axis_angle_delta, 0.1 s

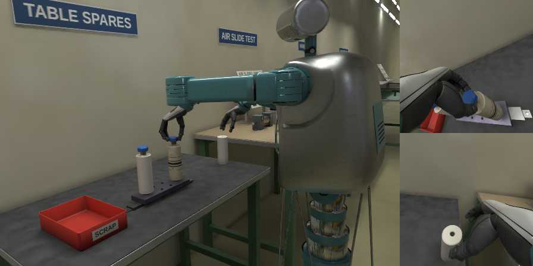R 587 -259 187, 22 38 -90, 87 -49 0, 80, tips 15 -1 124, 21 94 125, 4 94 125. L 580 161 221, 1 -1 -100, -86 -52 0, 32, tips 14 -23 124, 21 -69 125, 4 -70 125. Camera -267 1068 472, 60 -77 -19, -79 -61 -5

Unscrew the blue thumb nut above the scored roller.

right position: 0.0 0.0 0.0; gripper: 8.0; thumb: 0.0 0.0 0.1; index: 0.0 0.0 0.0; middle: 0.0 0.0 0.0
left position: -0.1 0.0 0.0; rotation: 0.00 0.04 -1.00 14.0; gripper: 3.4; thumb: 0.0 0.1 0.0; index: 0.0 -0.2 0.0; middle: 0.0 -0.2 0.0
